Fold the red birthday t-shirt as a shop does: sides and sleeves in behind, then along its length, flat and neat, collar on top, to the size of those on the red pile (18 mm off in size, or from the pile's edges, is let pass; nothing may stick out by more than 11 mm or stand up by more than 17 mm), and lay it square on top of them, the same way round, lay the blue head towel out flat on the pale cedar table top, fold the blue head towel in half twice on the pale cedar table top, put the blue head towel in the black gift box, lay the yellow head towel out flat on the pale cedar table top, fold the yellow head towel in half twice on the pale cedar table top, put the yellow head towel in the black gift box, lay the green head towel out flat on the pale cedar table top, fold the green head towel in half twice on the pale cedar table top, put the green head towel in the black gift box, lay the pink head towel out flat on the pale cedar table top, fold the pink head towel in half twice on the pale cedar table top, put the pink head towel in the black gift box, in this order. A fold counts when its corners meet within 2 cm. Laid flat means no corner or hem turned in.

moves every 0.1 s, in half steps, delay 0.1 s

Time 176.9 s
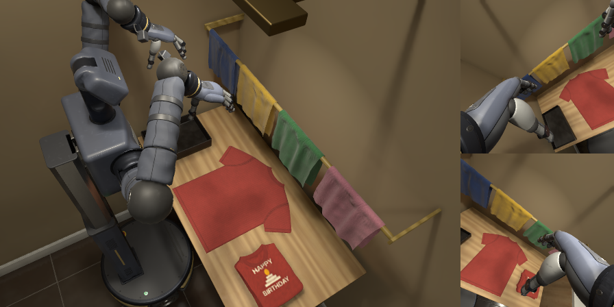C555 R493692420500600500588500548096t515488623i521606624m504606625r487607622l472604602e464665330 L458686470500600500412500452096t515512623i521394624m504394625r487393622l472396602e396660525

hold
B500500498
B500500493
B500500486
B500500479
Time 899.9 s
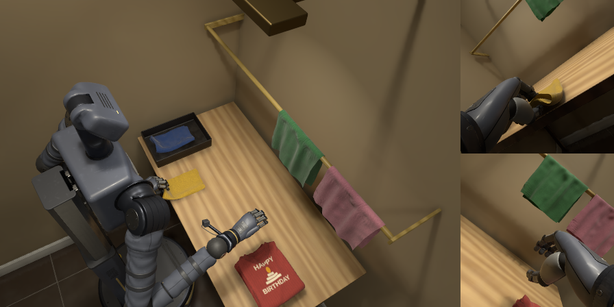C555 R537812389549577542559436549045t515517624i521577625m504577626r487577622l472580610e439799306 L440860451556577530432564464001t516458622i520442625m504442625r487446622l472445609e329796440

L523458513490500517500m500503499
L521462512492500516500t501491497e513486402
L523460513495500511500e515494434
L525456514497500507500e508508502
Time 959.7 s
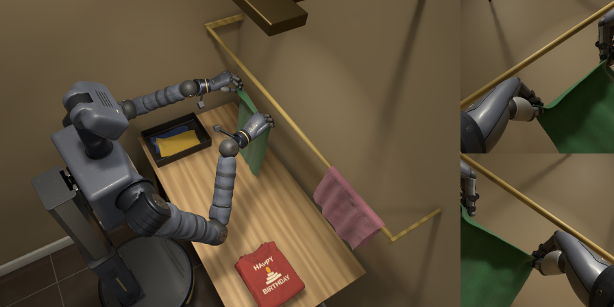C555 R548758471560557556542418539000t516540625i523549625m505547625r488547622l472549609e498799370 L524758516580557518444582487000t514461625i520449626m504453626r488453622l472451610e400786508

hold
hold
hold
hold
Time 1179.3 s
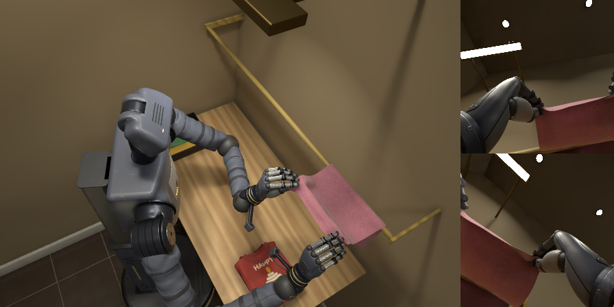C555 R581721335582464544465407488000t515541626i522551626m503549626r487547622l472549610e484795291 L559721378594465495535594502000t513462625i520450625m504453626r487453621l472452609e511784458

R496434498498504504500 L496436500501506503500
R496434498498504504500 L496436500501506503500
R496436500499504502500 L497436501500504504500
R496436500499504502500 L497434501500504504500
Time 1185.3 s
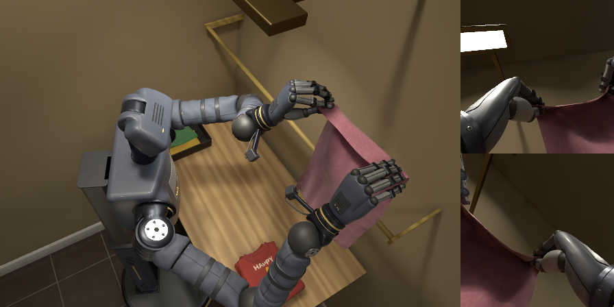C555 R583641336590482540482402498000t515541626i522552626m503549626r487547622l472549610e526748297 L561640379598485488516599502000t515462625i523451625m504453626r487453621l472452609e527718451

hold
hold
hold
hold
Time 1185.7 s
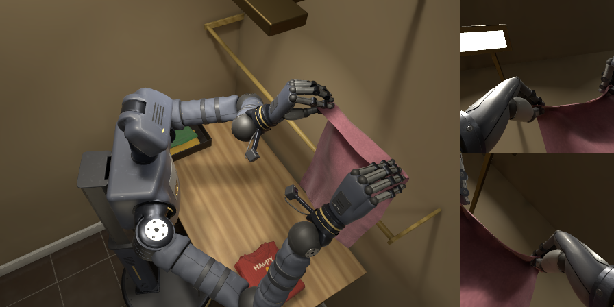C555 R583641336590482540482402498000t515541626i522552626m503549626r487547622l472549610e526748297 L561640379598485488516599502000t515462625i523451625m504453626r487453621l472452609e527718451

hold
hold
B494500500
B481500500
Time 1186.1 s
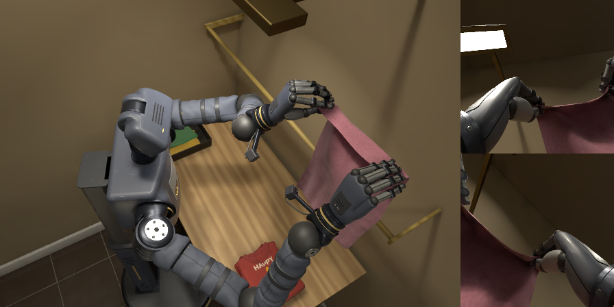C555 R583641336590482540482402498000t515541626i522552626m503549626r487547622l472549610e526748297 L561641379598485488516599502000t515462625i523451625m504453626r487453621l472452609e527718451

B465500501
R478492499500502500500 B453500501
B448500501
B449500501
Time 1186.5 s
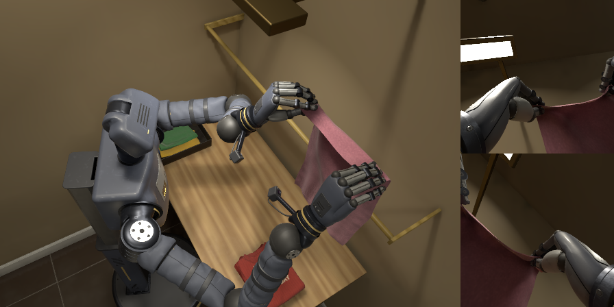C555 R566641335590483540483402498000t515541626i522552626m503549626r487547622l472549610e507748296 L543641378598485488515599502000t515462625i523451625m504453626r487453621l472452609e509718450

B455500501
B468500501
B486500501
B498500506
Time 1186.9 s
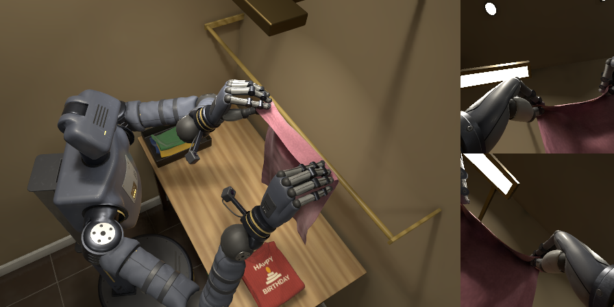C555 R547639334590482540482402498000t515541626i522552626m503549626r487547622l472549610e494748295 L525639376598484489516599502000t515462625i523451625m504453626r487453621l472452609e495718449

B501500518
R505500504500498500500 B500500533
R488494507 L486496507 B500500546
L482494509 B500500557
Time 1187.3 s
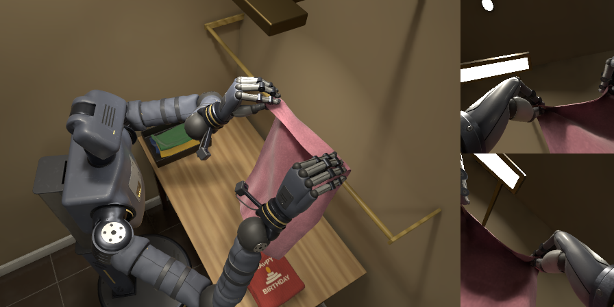C555 R556641346586483548483402496000t515541626i522552626m503549626r487547622l472549610e502747303 L530641387599485497515599503000t515462625i523451625m504453626r487453621l472452609e489718457

R496498509 B500500566
L506502505 B500500572
B500500575
R502500501 B500500575
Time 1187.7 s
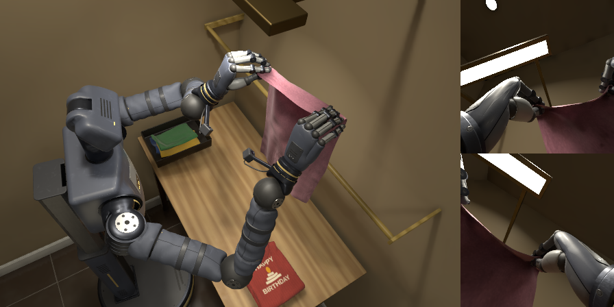C555 R561641376576483563484402493000t515541626i522552626m503549626r487547622l472549610e514748319 L528641411598485515515599506000t515462625i523451625m504453625r487453621l472452609e478718470

B500500572
B500500567
B500500559
R500500496 B500500548
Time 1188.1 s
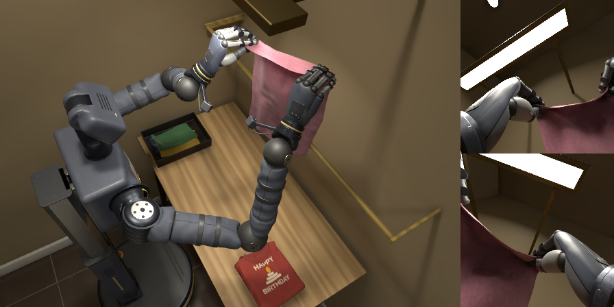C555 R560640410561483577485402490000t515541626i522551626m503549626r487547622l472549610e526748345 L520640437592485535513599509000t515462625i523451625m504453625r487453621l472452609e460719484

B500500535
B500500521
R502500492
L499498493
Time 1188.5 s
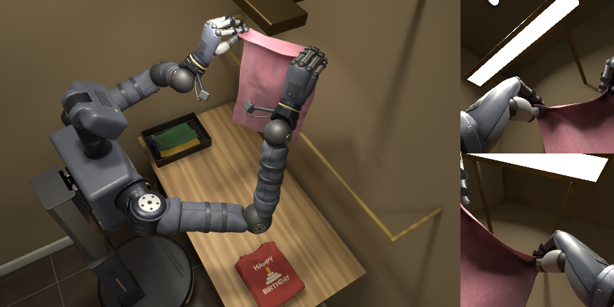C555 R558641424554483582486402489000t515541626i522551626m503549626r487547622l472549610e531748360 L516641448589485543512599510000t515462625i523451625m504453625r487453621l472452609e449719490

hold
hold
R499500502
hold
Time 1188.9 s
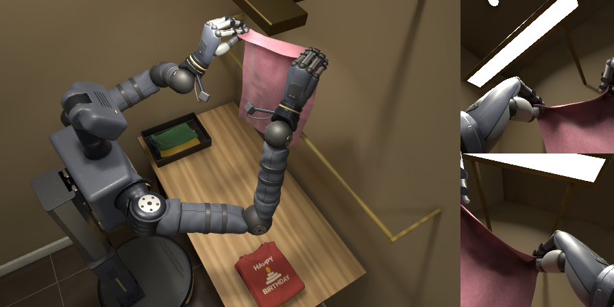C555 R558641423554483582486402488000t515541626i522551626m503549626r487547622l472549610e531748359 L516640447589485543512599510000t515462625i523451625m504453625r487453621l472452609e449718490

hold
hold
hold
hold
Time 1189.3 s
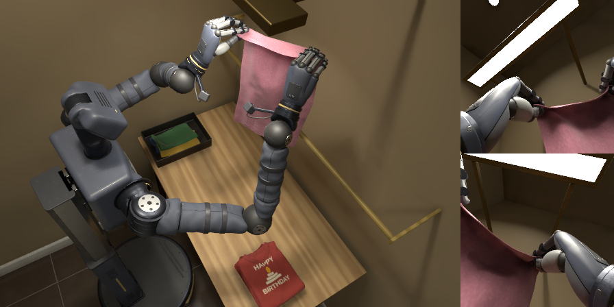C555 R558641423554483582486402489000t515541626i522551626m503549626r487547622l472549610e531748359 L516640447589485543512599510000t515462625i523451625m504453625r487453621l472452609e449718490

hold
hold
hold
hold
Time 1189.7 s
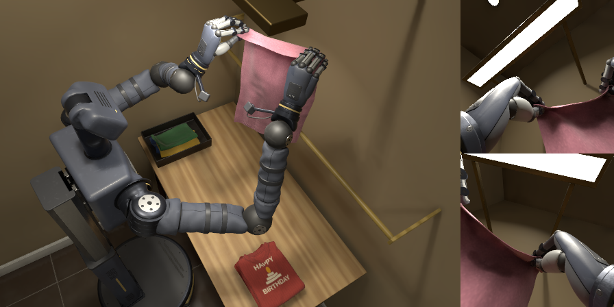C555 R558641423554483582486402489000t515541626i522551626m503549626r487547622l472549610e531748359 L516640447589485543512599510000t515462625i523451625m504453625r487453621l472452609e449718490

hold
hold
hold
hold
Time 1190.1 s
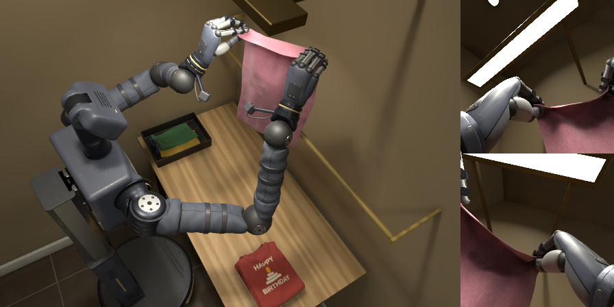C555 R558641423554483582486402489000t515541626i522551626m503549626r487547622l472549610e531748359 L516640447589485543512599510000t515462625i523451625m504453625r487453621l472452609e449718490

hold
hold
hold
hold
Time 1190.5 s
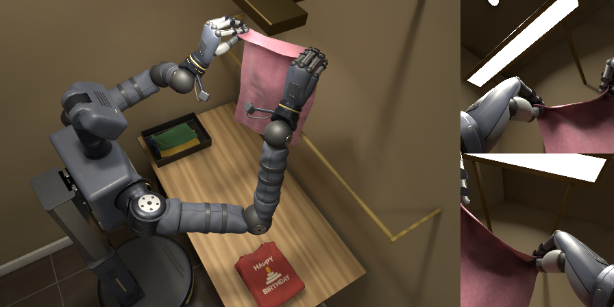C555 R558641423554483582486402489000t515541626i522551626m503549626r487547622l472549610e531748359 L516640447589485543512599510000t515462625i523451625m504453625r487453621l472452609e449718490

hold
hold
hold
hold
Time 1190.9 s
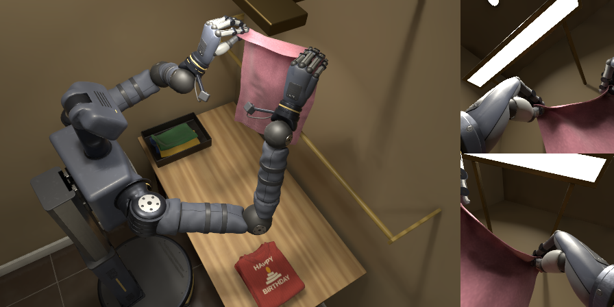C555 R558641423554483582486402489000t515541626i522551626m503549626r487547622l472549610e531748359 L516640447589485543512599510000t515462625i523451625m504453625r487453621l472452609e449718490

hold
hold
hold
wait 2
R497508501 L498508504499500502500
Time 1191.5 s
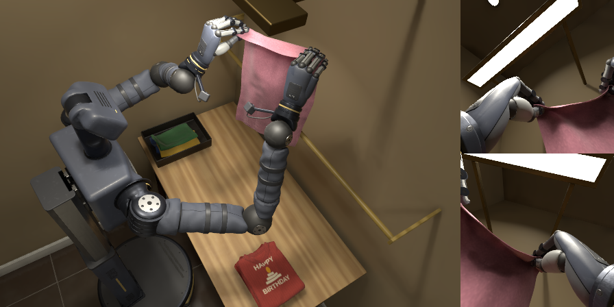C555 R558641423554483582486402489000t515541626i522551626m503549626r487547622l472549610e531748359 L516640447589485543512599510000t515462625i523451625m504453625r487453621l472452609e449718490

R493518501497500501500 L495518506
R489530504496500505500 L495530511498500504500
R487538505496500505500 L495540515497500505500
R483550508493500506500 L491550520497502507500
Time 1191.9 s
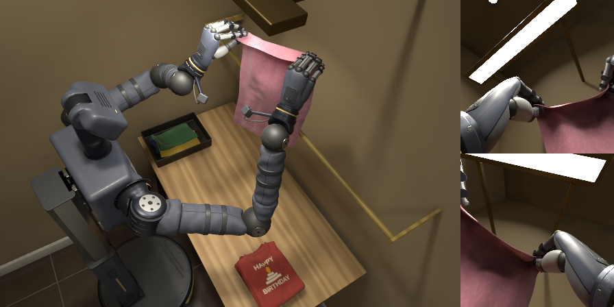C555 R556645423554486583488401490000t515541626i522551626m503549626r487547622l472549610e530750359 L515645448589487543510599509000t515462625i523451625m504453625r487453621l472452609e448721492

R481558507490502507500 L492558523494502508500e485536528
R481560509492502507500 L491560524493500510500
R482560509492500507500 L492560523496500509500
R482560509490500507500 L493562523496500509500
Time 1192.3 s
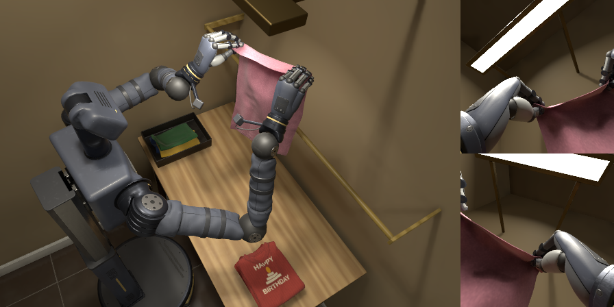C555 R552660425556494583494400497000t515541626i522551626m503549626r487547622l472549610e527762357 L513660454590495542503600505000t515462625i523451625m504453625r487453621l472452609e445731498

R484560510490502507500 L495560524496502509500
R485560513492502507500 L493560525495502511500e478540523
R484560515492502507500 L493560525493502510500e476536524
R484558515490504507500 L494560526493502510500e473534525
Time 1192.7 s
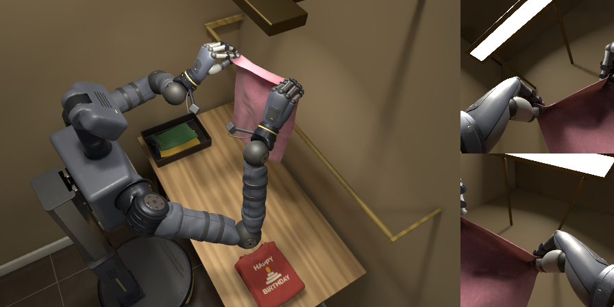C555 R549673428557502582499400503000t515541626i522551626m503549626r487547622l472549610e523770356 L512673459591503541496600501000t514462625i523451625m504453625r487453621l472452609e440740503

R484558515490506507500 L496558527496502509500
R486560516491506509500 L496560527496502509500
R485560517491504509500 L498560528495502511500
R485560517489504508500 L499560530495502511500
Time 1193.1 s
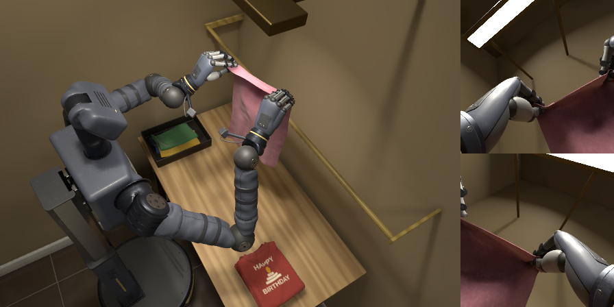C555 R546685430560509580504400509000t515541626i522552626m503549626r487547622l472549610e520776356 L511685464591510540490600498000t514462625i523451625m504453625r487453621l472452609e436747506

R485560517490506507500 L499558530495502511500e464532521
R487558518492506507500 L500558529495502511500e465526519
R487558518491504509500 L500558529495502511500e464530516
R487558518489504508500 L502558529495502511500e462532515
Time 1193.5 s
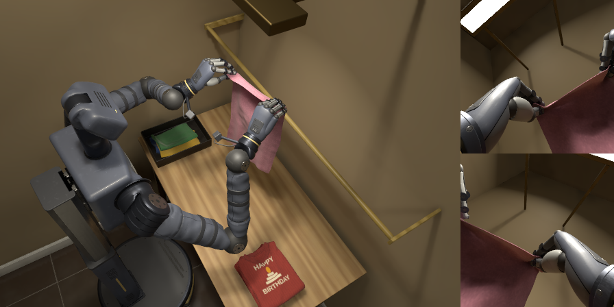C555 R543699435562519576511402516000t515541626i522552626m503549626r487547622l472549610e513786358 L511699471591519537482598494000t514462625i523451625m504453625r487453621l472452609e426756511

R489558519490506507500 L503558528495502511500e463530514
R489560519492506507500 L503560528496502509500e461528513
R491560520492504507500 L502560529496504509500e456526515
R493558521492504507500 L504558530496506509500e454524514
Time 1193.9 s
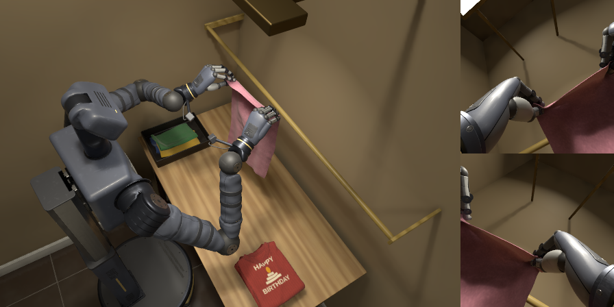C555 R541712439563527572517404521000t515541626i522552626m503549626r487547622l472549610e507793359 L512713477590527535474596491000t514462625i523451625m504453625r487453621l472452609e417762514

R493558521492504507500 L504558529496506509500e454522514
R494558522494506508500 L506560529498504510500
R497560521494506508500 L506560529498504510500
R498560523492504507500 L508558530496504509500
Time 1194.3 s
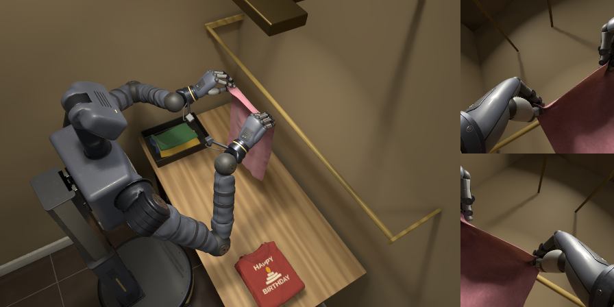C555 R540725443564534569523406525000t515541626i522552626m503549626r487547622l472549610e499800361 L513726483589534531467594490000t514462625i523451625m504453625r487453621l472452609e408767516

R498560523492504507500 L508558530496504509500
R500558524492506507500 L509558528498504510500e463510509
R500556524494506508500 L509558528498504510500e467504509
R499550522494504508500 L508550526496504509500
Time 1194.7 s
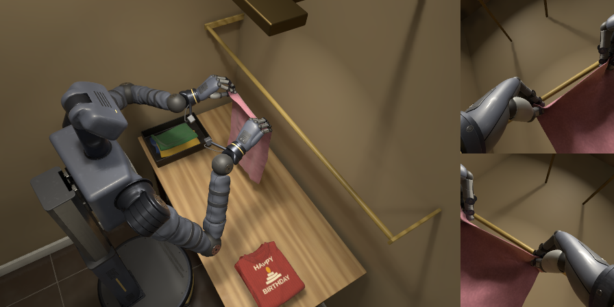C555 R540738448565541564529409529000t515541626i522552626m503549626r487547622l472549610e491805363 L515738489587541527461591489000t514462625i523451625m504453625r487453621l472452609e401770517

R500544518495502506500 L507542523497504507500
R500532513496502505500 L506532516497504505500
R500522509 L504522511498502504500
R500510504 L502510505
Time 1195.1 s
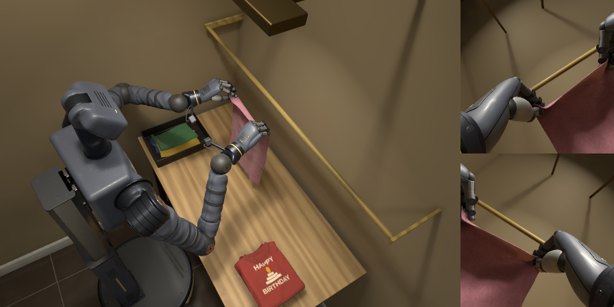C555 R540745451564545562533411531000t515541626i522552626m503549626r487547622l472549610e487807364 L516745493586545524457589488000t514462625i523451625m504453625r487453621l472452609e397771518

hold
L500500500
hold
hold
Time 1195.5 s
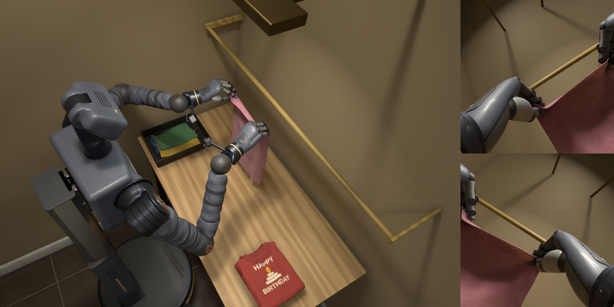C555 R540746451564545562533411531000t515541626i522552626m503549626r487547622l472549610e486807364 L516746494586545524456589488000t514462625i523451625m504453625r487453621l472452609e397771518

hold
hold
hold
hold
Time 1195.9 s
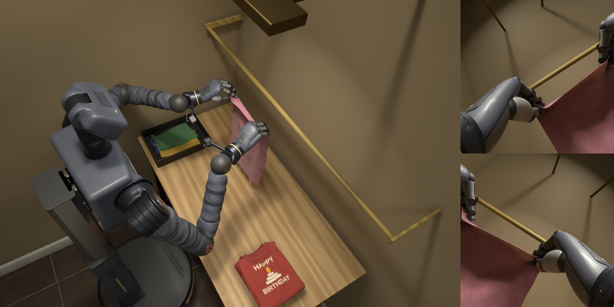C555 R540746451564545562533411531000t515541626i522552626m503549626r487547622l472549610e486807364 L516746494586545524456589488000t514462625i523451625m504453625r487453621l472452609e397771518

hold
hold
hold
hold
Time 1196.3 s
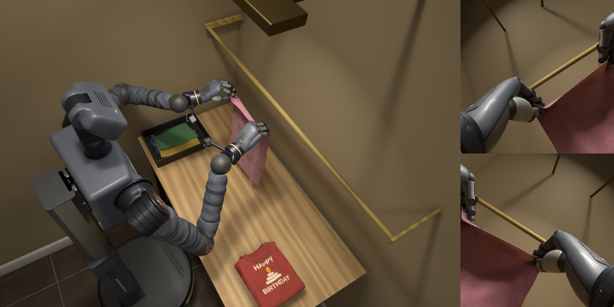C555 R540746451564545562533411531000t515541626i522552626m503549626r487547622l472549610e486807364 L516746494586545524456589488000t514462625i523451625m504453625r487453621l472452609e397771518

hold
hold
hold
hold
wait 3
